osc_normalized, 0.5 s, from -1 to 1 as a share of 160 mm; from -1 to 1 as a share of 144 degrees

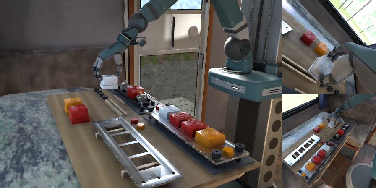R 635 -77 444, 5 -6 -100, 99 -9 5, 51, tips 16 13 124, 24 79 125, 6 79 125. Base. Camera 941 862 681, -41 -86 -30, -90 43 0

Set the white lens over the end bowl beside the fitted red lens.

[-0.590, 0.291, -0.057, 0.002, -0.010, 0.026, 0.25, 0.000, 0.000, 0.000, 0.000, 0.000, 0.000, 0.000, 0.000, 0.000, 0.000, 0.000, 0.000]
